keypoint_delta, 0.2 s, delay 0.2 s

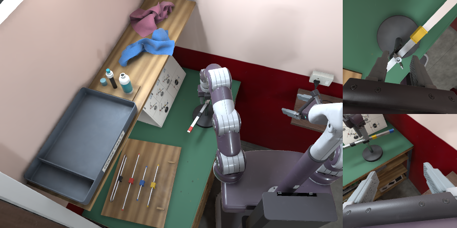R 455 1141 702, -48 58 66, 76 -10 64, 94. L 77 1311 852, 1 100 -1, 100 -1 -2, 45. Base. Camera 1475, -8 86 51, 100 9 0

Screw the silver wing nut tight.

R500500500500500500500500500 L497500501468500495531500504
